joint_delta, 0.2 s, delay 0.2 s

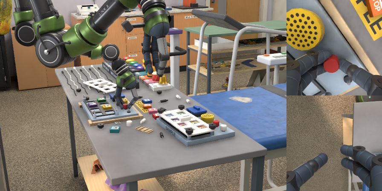R joints 41 10 120 -28 -100 -146, 376 -548 1151, 1 0 -100, -4 100 0, 20, tips 0 -19 145, 12 18 147, -12 18 147. L joints -15 -3 82 22 -46 143, 460 88 838, -3 3 -100, 75 -66 -4, 10, tips 0 13 142, 12 -13 145, -12 -15 146. Torso joints 800. Base. Camera 48 -1457 1387, 29 91 -30, 95 -31 -3

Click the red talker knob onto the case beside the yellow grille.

R500500503500498499501t500500500i500500500m500500500 L501493512500496500490t500468479i500529485m500534482 B500500500
